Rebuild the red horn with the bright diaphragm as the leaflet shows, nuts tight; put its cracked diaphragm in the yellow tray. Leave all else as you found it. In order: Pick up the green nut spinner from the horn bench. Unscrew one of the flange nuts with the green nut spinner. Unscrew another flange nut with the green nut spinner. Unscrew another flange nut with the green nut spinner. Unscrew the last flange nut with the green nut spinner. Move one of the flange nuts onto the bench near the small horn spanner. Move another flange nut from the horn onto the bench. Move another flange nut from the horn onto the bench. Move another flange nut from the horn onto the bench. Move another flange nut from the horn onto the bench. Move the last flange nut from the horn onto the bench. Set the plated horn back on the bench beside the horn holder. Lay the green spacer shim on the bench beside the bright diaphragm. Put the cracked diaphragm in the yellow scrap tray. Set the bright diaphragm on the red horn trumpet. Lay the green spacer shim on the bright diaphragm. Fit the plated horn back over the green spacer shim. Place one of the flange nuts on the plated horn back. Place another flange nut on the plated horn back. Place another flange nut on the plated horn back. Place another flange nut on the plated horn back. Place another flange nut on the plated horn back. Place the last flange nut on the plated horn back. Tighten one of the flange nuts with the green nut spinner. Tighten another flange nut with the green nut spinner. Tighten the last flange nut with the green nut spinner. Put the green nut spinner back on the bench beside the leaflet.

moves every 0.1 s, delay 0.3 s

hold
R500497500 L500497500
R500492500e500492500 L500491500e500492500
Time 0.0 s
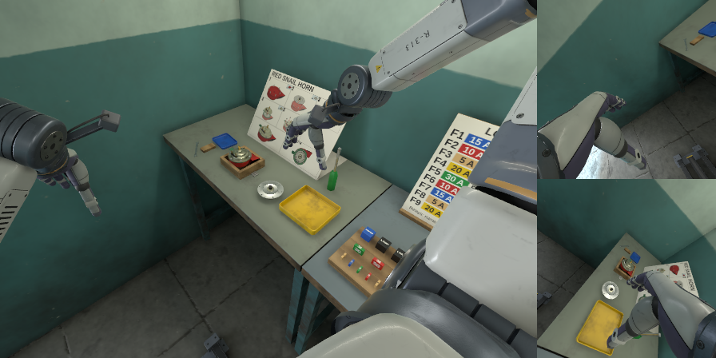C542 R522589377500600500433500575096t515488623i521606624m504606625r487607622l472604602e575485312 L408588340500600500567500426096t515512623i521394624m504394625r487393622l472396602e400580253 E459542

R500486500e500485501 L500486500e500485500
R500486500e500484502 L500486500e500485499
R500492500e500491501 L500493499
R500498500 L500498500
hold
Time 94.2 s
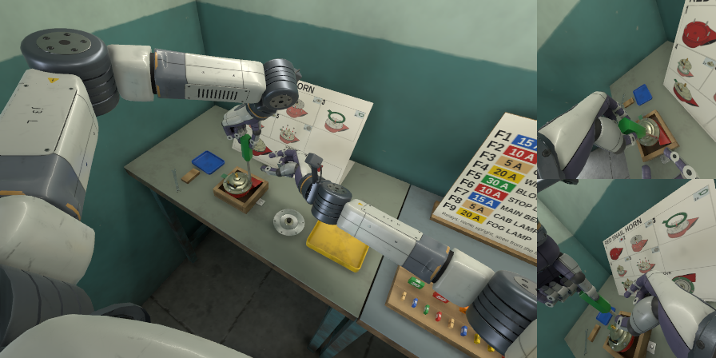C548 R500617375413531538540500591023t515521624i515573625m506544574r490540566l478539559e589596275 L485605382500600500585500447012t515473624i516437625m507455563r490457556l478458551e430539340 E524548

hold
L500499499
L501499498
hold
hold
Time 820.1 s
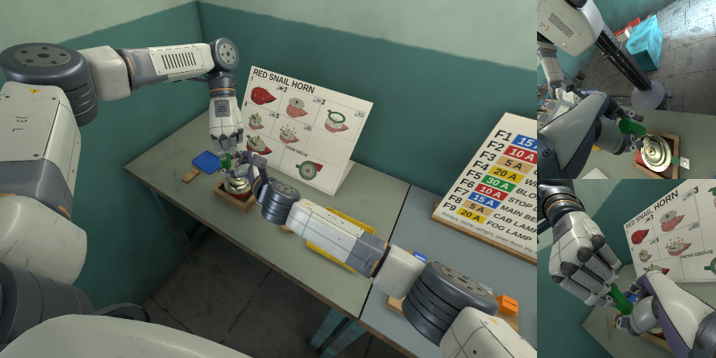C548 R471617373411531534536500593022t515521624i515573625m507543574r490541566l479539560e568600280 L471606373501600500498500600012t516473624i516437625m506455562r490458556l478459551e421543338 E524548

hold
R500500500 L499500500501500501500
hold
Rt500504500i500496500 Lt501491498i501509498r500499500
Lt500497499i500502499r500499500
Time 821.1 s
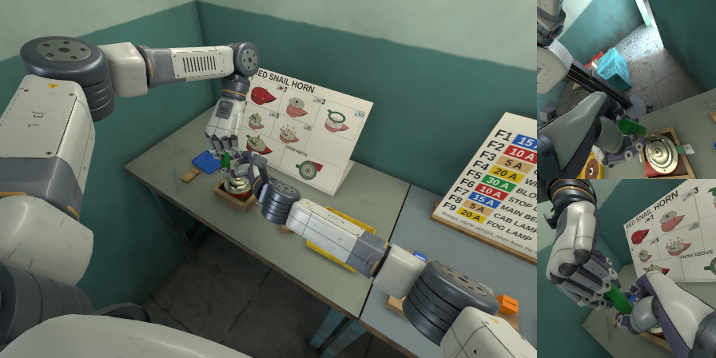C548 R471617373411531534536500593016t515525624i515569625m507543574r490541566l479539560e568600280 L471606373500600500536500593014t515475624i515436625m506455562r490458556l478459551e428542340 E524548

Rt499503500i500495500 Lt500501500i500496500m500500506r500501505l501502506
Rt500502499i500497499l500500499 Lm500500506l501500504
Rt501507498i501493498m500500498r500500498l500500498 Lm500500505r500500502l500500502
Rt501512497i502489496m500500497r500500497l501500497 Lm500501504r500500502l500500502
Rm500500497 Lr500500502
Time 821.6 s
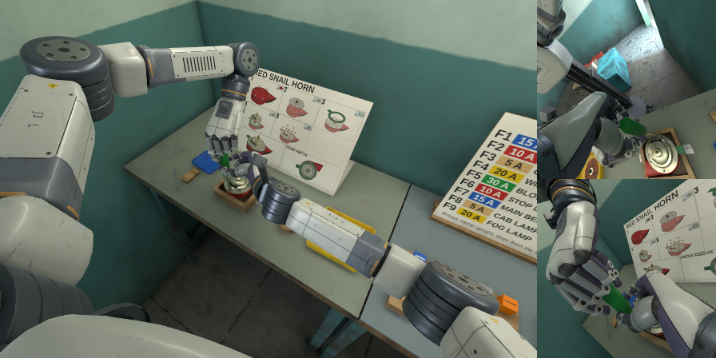C548 R471616373411531534536500593012t515527624i515565626m507543574r490541566l479539560e568600280 L471606373500600500536500593025t515481624i515426626m506456569r490460562l478461556e428542340 E524548

Rt501512497i502489497m500500497r500500497l501500497 Lr500500502
Rm500500497r500500497 Lr500500502l501500501
Rm500500497l500500498 L500500500500498500500r500500502
Rm500500497r500500497l500500498 L500500500500489500500
L499500501500478500500l500500501e492501498
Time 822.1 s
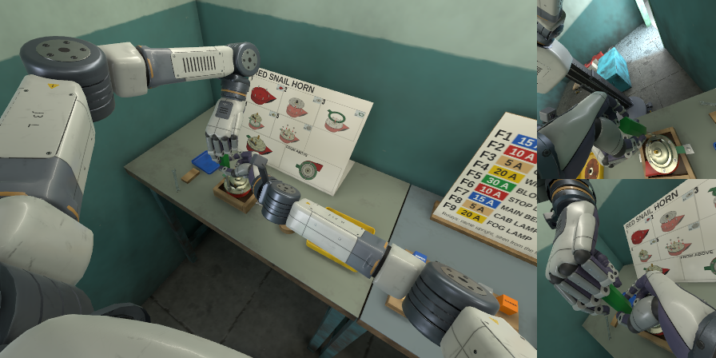C548 R472617373411531534536500593010t515528624i516564625m507543570r490540562l479539556e568600280 L471606373500600500536500593024t515480624i515426626m506457574r490460564l478461558e428542340 E524548

Rm500500497r499501497l500501498 L499500501500463500500
L500500501500452500500e475501491
R499500501 L499500500500446499500
Rm500501498r500501499l500501499 L500499501500445499500
L500500500500445499500e457501479
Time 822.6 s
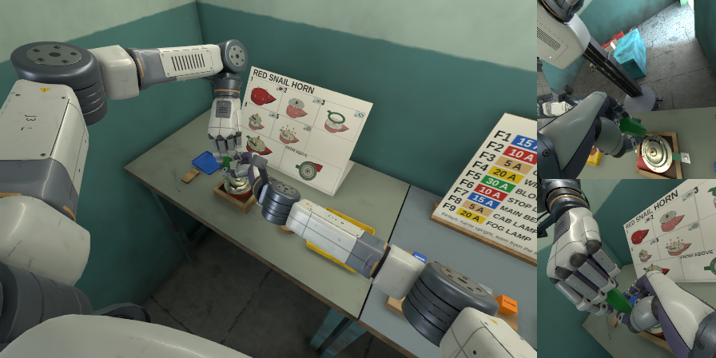C548 R471617373411531534536500593010t515528624i516565625m507543566r490540558l479539553e567600280 L471607373500600500507500600024t515480624i515426626m506457574r490460566l479461560e424543339 E524548

L500500500500444500500
Rt501511497m500501499r500501499l500501499 L500500500501444500500
L500499501501446499500e459499469
L500499501501447499500
L500500500501449499500
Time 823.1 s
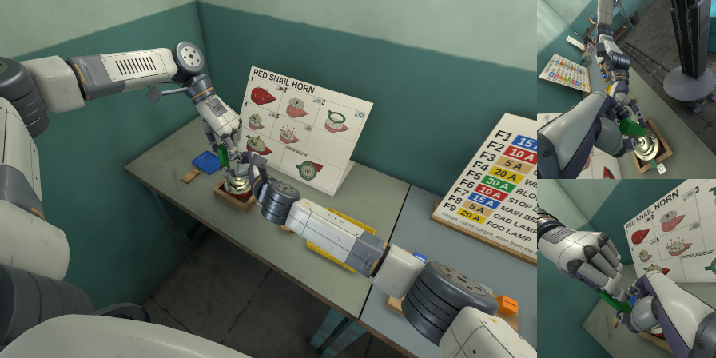C548 R471617373411531534536500593011t515528624i516565625m507545563r490542557l478541552e567600280 L471607373499600499416499554024t515480624i515426626m506457574r490460566l479461560e405544330 E524548

L501500499501454499500
L501499500501459499500e485498483
L501499500500462500500
L500500500500462500500
L500500500500463500500e497504497
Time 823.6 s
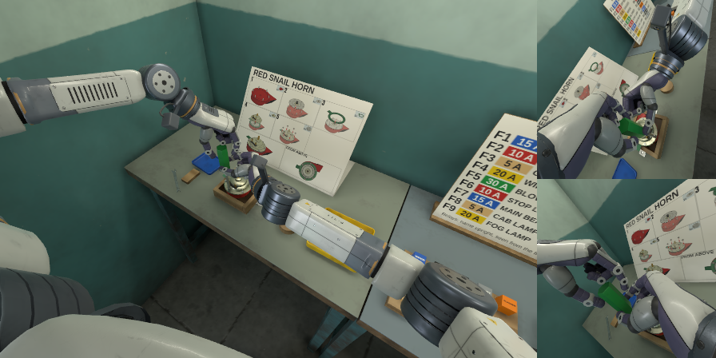C547 R471617373411531534536500593011t515529624i516565625m507545562r490542556l478542551e567600280 L471607374500600500405500469024t515480624i515426626m506457574r490460566l479461560e388544316 E524548

L500500500500462500500
L500500501500460500500
Rt502511498r500501500 L500499501501457500500
L500499502501454500500
L500500501500449500500
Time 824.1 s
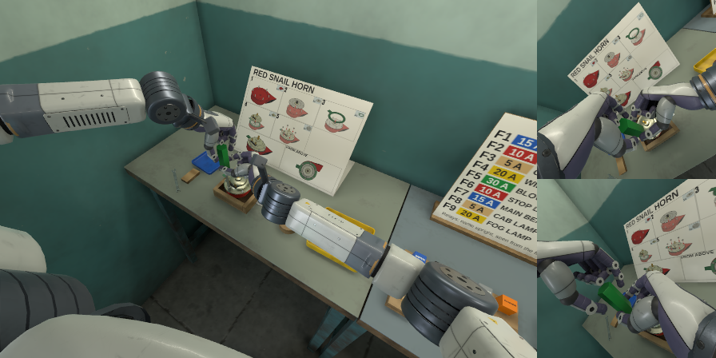C547 R471617373411531534536500593011t515529624i516565625m507545562r490542556l478542551e568600280 L470607373500600499445499417024t515480624i515426626m506457574r490460566l479461560e385544312 E524548

L500500501500446500500e539488533
L500500501500444500500
L500500501500444501500
L500501499499444501500e546498528
L500500499499445501500
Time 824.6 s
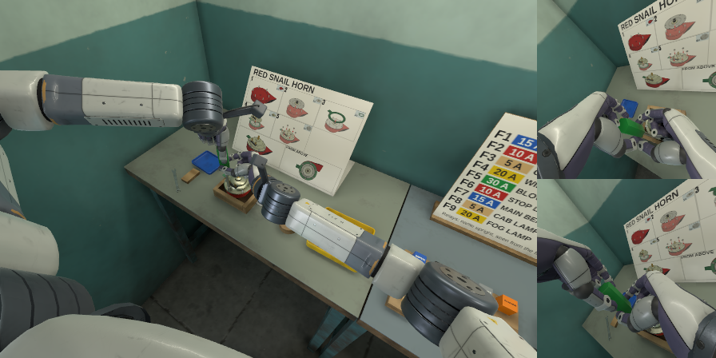C548 R471617373411531534536500593011t516528624i516565625m507545562r490543556l478542551e567600280 L470606374501600500528500404024t515480624i515426626m506457574r490460566l479461560e397541323 E524548

L500500499499445501500e540493518
L500501499499445500500e541482514
L500500499499444500500e538478510
L500499500500456501500e527486506
L500499500500477501500
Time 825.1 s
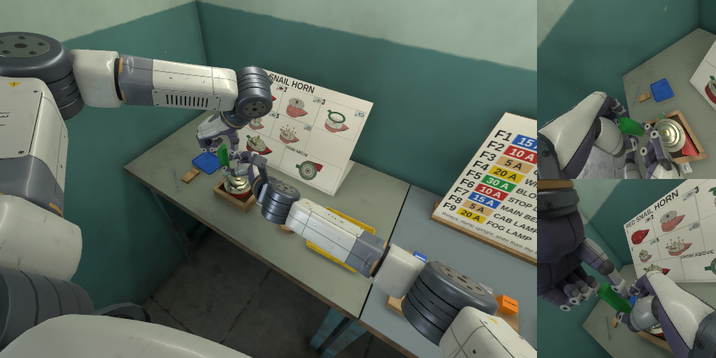C548 R471617373411531534536500593011t516528624i516565625m507545562r490543556l478542551e567600280 L470607373500600500595500470024t515480624i515426626m506457574r490460566l479461560e418539336 E524548

hold
hold
hold
Rt501509498i501491498 Lt500496500i500505500
Rt500503499i500497499
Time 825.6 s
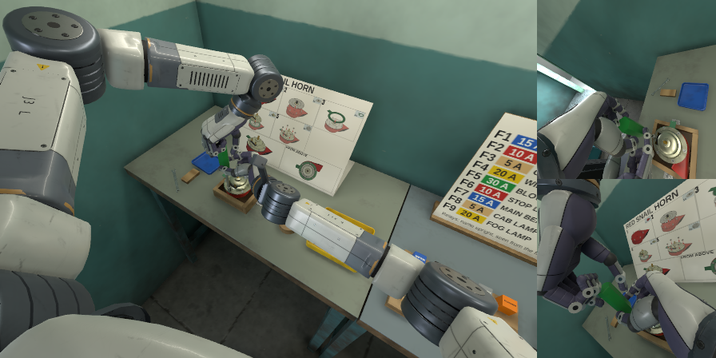C548 R471617373411531534536500593011t516528624i516565625m507545562r490543556l478542551e567600280 L470607373499600500598500520024t515480624i515426626m506457574r490460566l479461560e429533339 E524548

Rt500499500i500501500 Li500505500
Rt500497500i500503500 Lt499497501i499505500
Rt500495500i500505500 Li499505500
Rt500493500i500507500m500499505r500498503l501498502 Lt500496500i500506500
Rt500495500i500505500m500498507r500499503l501497503 Lt500494500i501506500
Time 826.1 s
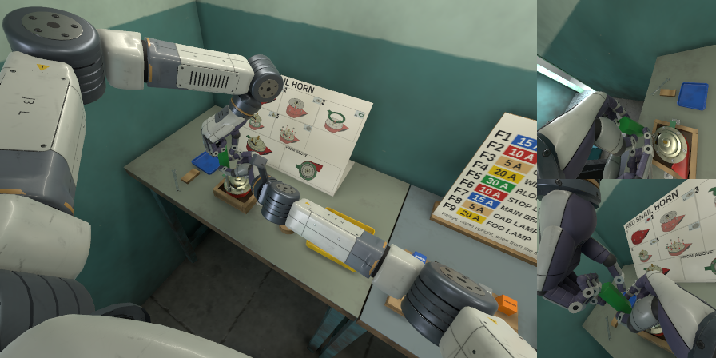C548 R471617373411531534536500593013t516527624i515566625m507545562r490543556l478542551e567600280 L470607373500600500598500519017t516476624i515431626m506457574r490460566l479461560e429533339 E524548

Ri500502500m499499508r500498507l500499504 Lt500496500i500502500
Rm499500506r500500504l500499503 Lt501494498i501506498l500500499
Rm500500505r500500504 Lt501490497i502511496m500500497r500500497l500500498
Rm500500502r500500502l500500502 Lt501486496i502515495l501500497
Rm500500502l500500502 Li502513496m500500497r500500497
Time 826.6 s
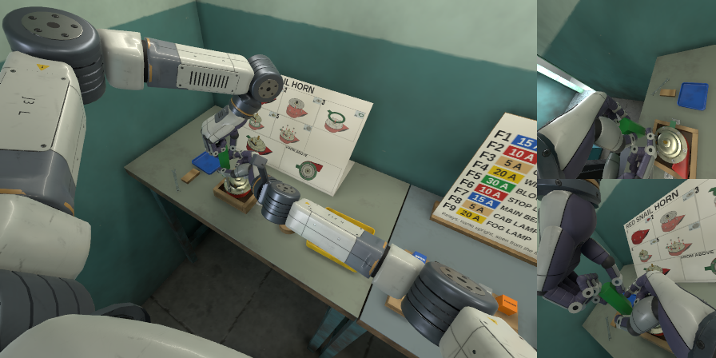C548 R471617373411531534536500593022t516521624i515573625m506544570r490541561l478540555e567600280 L470606373500600500598500519012t515473625i515435626m506457574r490460566l479461560e429533339 E524548

Rr500500502 L500499500m500500497r500500497l501499498
Rr500500502l501500502 Lm500500497r500500497l501500498
Rr500499501 L500499500500502500500m500500497r500500497l500500498
R504500498r500499501l500500502 L500500500500510500500
R509500496l500500501 L500500500500520500500m500500497r500499497l500500498
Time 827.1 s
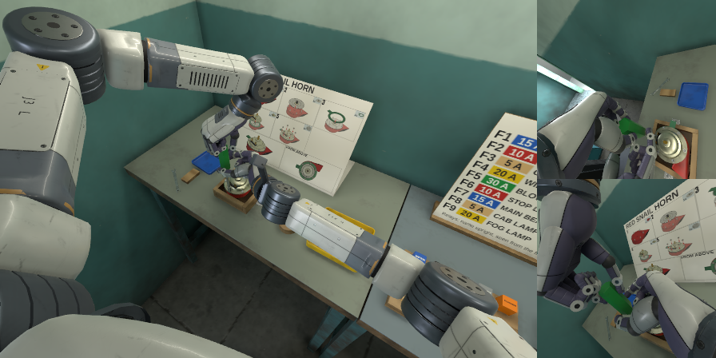C548 R471617373411531534536500593023t516520624i515573625m506543574r490541565l478539558e567600280 L470607373500600500598500519011t515473624i516437625m507456570r490460562l479460556e429533339 E524548

R516500493 L500500499500533500500
R520499491 L500499499500542500500m500500497r500499497l500499498e479490491
R523500490 L499499499500547500500
R522500491 L499499500500548500500
R518500493 L500500500500548500500m500499498r500499499l500499499
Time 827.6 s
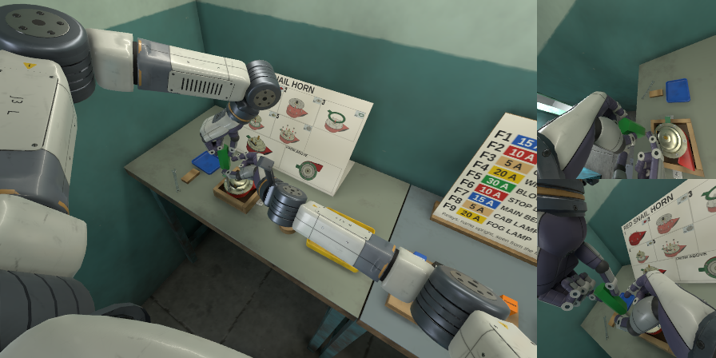C548 R476617371411531534536500593023t516520624i515573625m506543574r490540566l479539559e571600279 L470607373500600500599500484011t515473624i516437625m507456565r490459558l479460553e426532338 E524548

R512499495 L500500500500548500500e459510481
R506499497 L500500500500549500500
L500500499500549500500
L500500500500549499500e458521471
L499499500500545499500
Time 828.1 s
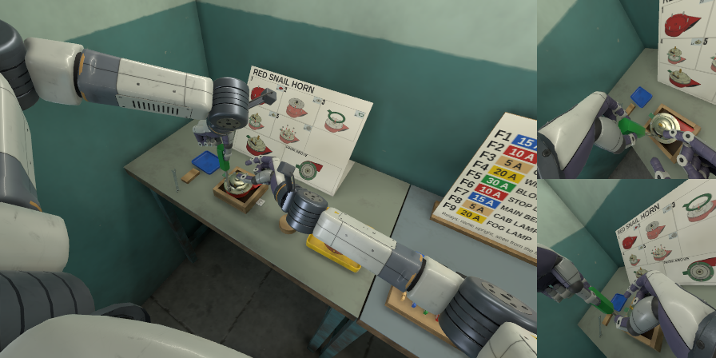C548 R485617367411531534536500593023t516520624i515573625m506543574r490540566l479539559e581601275 L470606374500600500552500415012t515473624i516437625m507455563r490458556l478458551e409532331 E524548

L499499501500529499500
hold
L501499501500502500500
hold
hold
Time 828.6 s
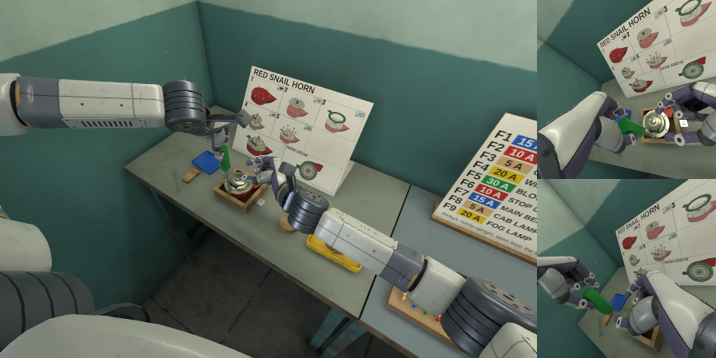C548 R485617367411531534536500593023t516520624i515573625m506543574r490540566l479539559e582601274 L470606373500600500485500401012t516473625i516437625m507455562r490458556l478458551e391540318 E524548

L499500500500509500500t501482495i502517495r499499500
R499500500 L500500500500520500500t501481494i502518494
L500500500500530500500t501481494i503519494
R499500500 L500500500499537500500i503519493
R499500500 L500500500499540500500
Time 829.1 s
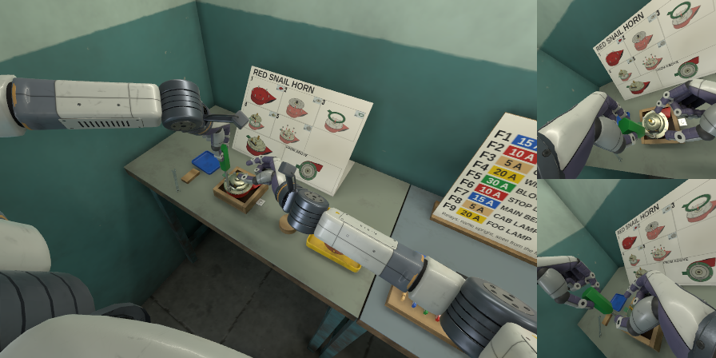C548 R485617367411531534536500593023t516520624i515573625m506543574r490540566l479539559e581601274 L470606374500600500477500403011t516472624i515437625m507455562r490458556l478458551e390540317 E524548

L501500500500539499500e497499496
L501500500500538499500
R500500500 L500499500501532500500e503504504
L501500500500519500500t498481494
L500500499
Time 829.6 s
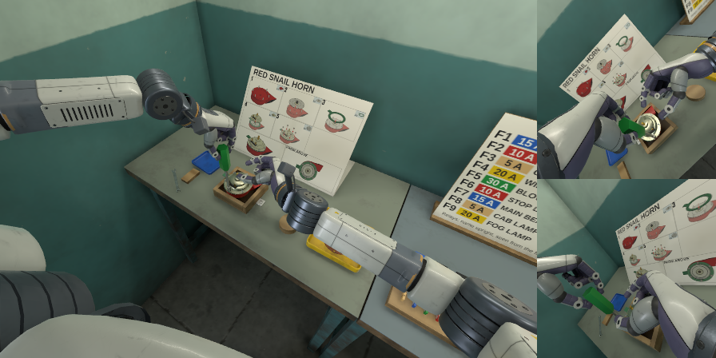C548 R485617367411531534536500593023t516520624i515573625m506543574r490540566l479539559e581601274 L470607374500600500423500436011t517472624i515437625m507455562r490457556l478458551e385542312 E524548

hold
hold
L501499500500493500500
L501499500500487500500
L500499499501486500500
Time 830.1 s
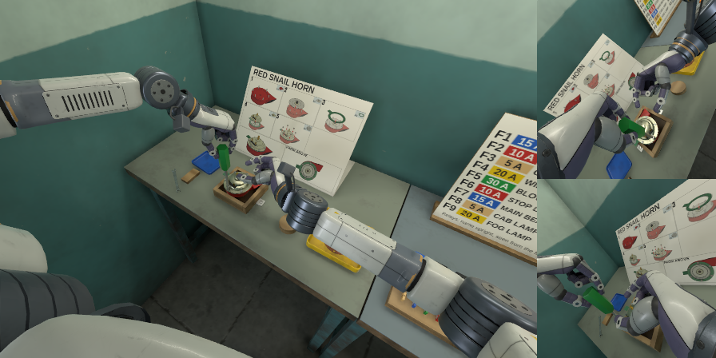C548 R485617367411531534536500593023t516520624i515573625m506543574r490540566l479539559e581601275 L470607374500600500411500455011t517472624i515437625m507455562r490457556l478458551e386543313 E524548

L500498499501490500500
L500495500500494500500
L500493500
L500492500
L500492500
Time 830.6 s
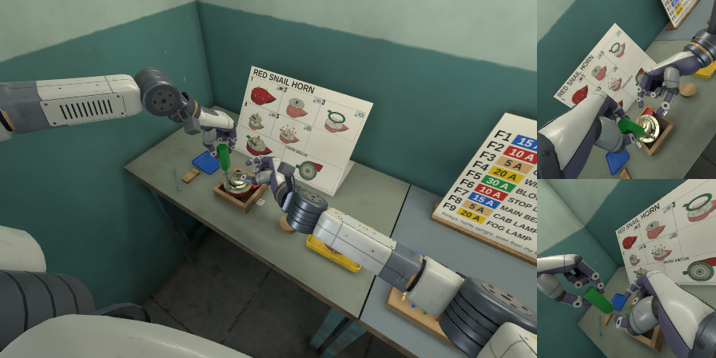C548 R485617367411531534536500593023t516520624i515573625m506543574r490540566l479539559e581601275 L470606374500600500419500441011t515472624i515437625m507455562r490457556l478458551e385543312 E524548

L500494500
L500497500
hold
hold
hold
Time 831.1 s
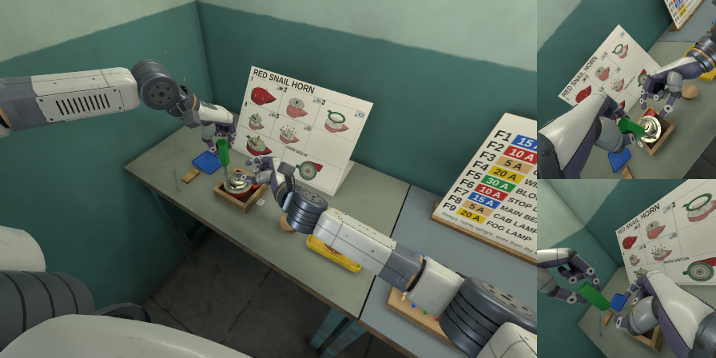C548 R485617367411531534536500593023t516520624i515573625m506543574r490540566l479539559e581601275 L470603374500600500421500439011t514472624i515437625m507455562r490457556l478458551e385543312 E524548

L493497503499486498500
L487495506498470496500
L486496508498461497500
L490498508499457499500
R499500503 L494499509500455500500
R496500511 L496500510501450500500
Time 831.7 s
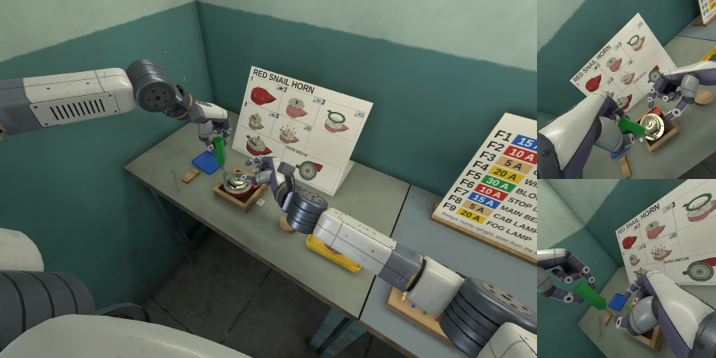C548 R485617367411531534536500593023t516520624i515573625m506543574r490540566l479539559e581601274 L467602375503600498439501420011t514472624i515437625m507455562r490457556l478458551e383544310 E524548

R493500520e487491513 L496501512500445501500
R491500524e483488516 L497501513500442501500
R491500524 L499502513500441501500
R494500515 L502503510500452501500t502482494
L504504505500467501500
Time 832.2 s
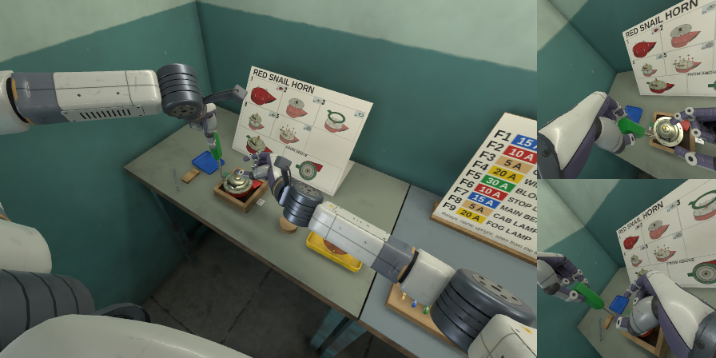C547 R483617373411531534536500593023t516520624i515573625m506543574r490540566l479539559e578600277 L464601381504600501522500402011t514472624i515437625m507455562r490457556l478458551e390541318 E524548

L503502501500483501500
hold
hold
hold
hold
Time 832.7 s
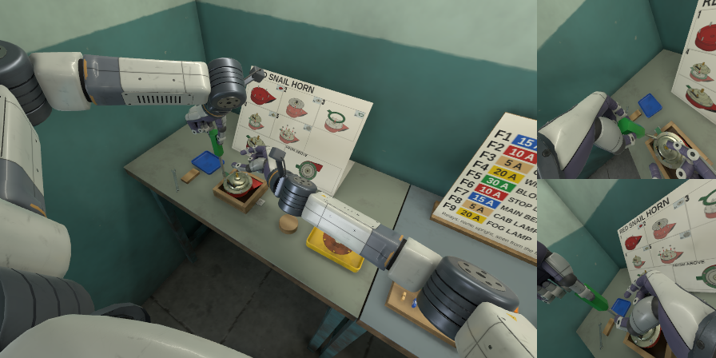C548 R480617378411531534536500593023t516520624i515573625m506543574r490540566l479539559e573597281 L464603384502600504575501433011t514472624i515437625m507455562r490457556l478458551e407539331 E524548

hold
R500500500 L502502500499497501500t503481495
L503504500498494501500
L503504501
hold
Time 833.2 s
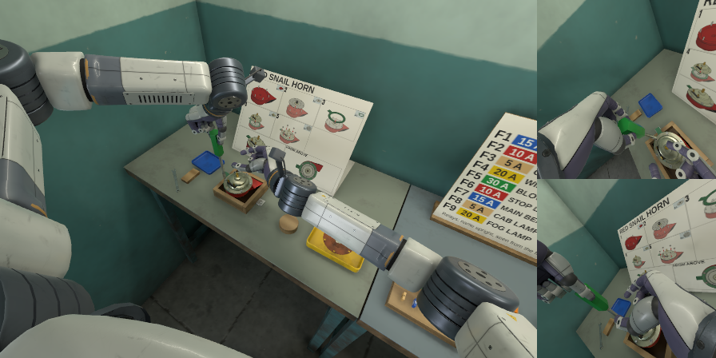C548 R481617378411531534536500593023t516520624i515573625m506543574r490540566l479539559e573597281 L465603384502600504575501434011t514472624i515437625m507455562r490457556l478458551e408539331 E524548

hold
hold
L500499498
L500500497
L499501498
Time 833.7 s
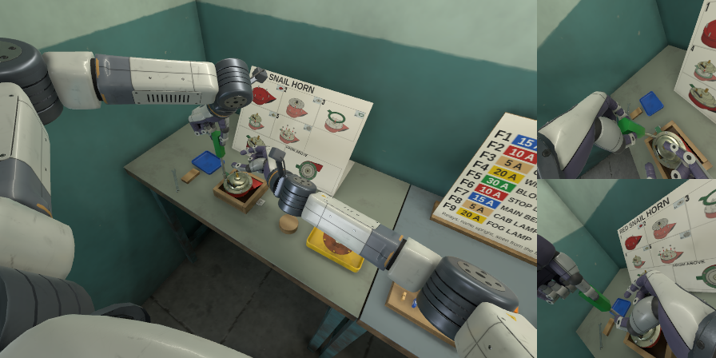C548 R481617378411531534536500593023t516520624i515573625m506543574r490540566l479539559e573597281 L465604384501600502578501437011t515472624i515437625m507455562r490457556l478458551e411540333 E524548

L499502499
hold
hold
L501500500
hold
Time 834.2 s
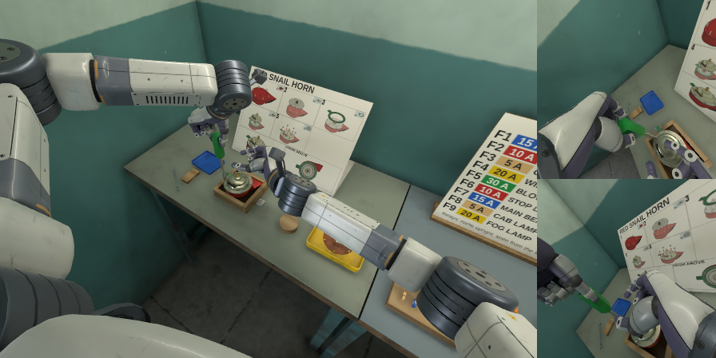C548 R481617378411531534536500593023t516520624i515573625m506543574r490540566l479539559e573597281 L465605383501600502578501437011t515472624i515437625m507455562r490457556l478458551e410540333 E524548

hold
hold
L500499500
hold
hold
L500500500
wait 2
L500501500
L500503500
L500503500
L500503500
hold
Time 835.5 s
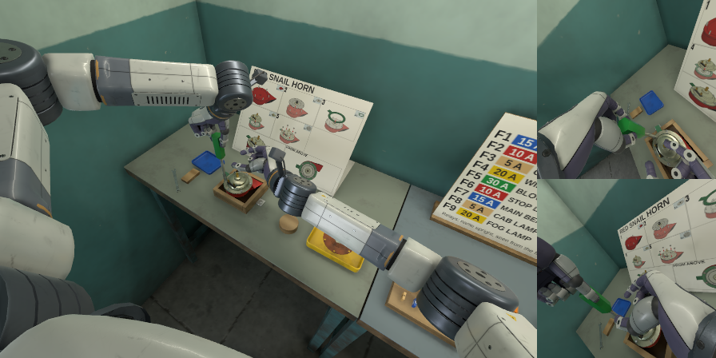C548 R481617378411531534536500593023t516520624i515573625m506543574r490540566l479539559e573597281 L465605383501600502578501437011t515472624i515437625m507455562r490457556l478458551e410540333 E524548

hold
hold
L500500500500509500500t501483495i503518494
L500500501500521501500t501484496i503517495
L500500501499536501500t501485496i503516495e474498484
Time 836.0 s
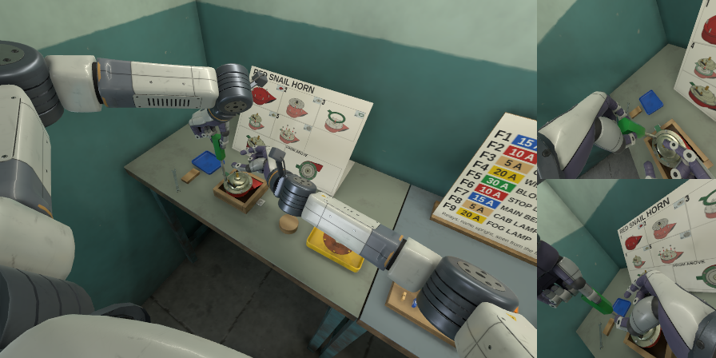C548 R481617378411531534536500593023t516520624i515573625m506543574r490540566l479539559e573597281 L465606383501600502578501437011t515472624i515437625m507455562r490457556l478458551e411541333 E524548

L500500501499547500500i503515495
L500500501499553500500t501485496i502515495
L501500500500553500500t501486496
L502500500500552500500i501514495
L502500500500549500500e477505478
